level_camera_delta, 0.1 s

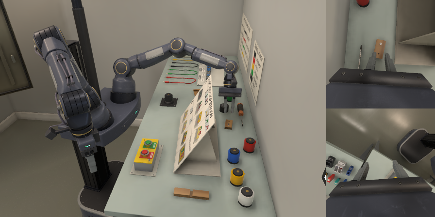R -266 568 609, 0 100 0, -46 0 89, 67. L 311 695 1091, -8 89 -45, -99 0 16, 24. Base. Camera 769, -2 52 85, 100 4 0

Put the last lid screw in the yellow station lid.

R500500500 L500502486500500500500
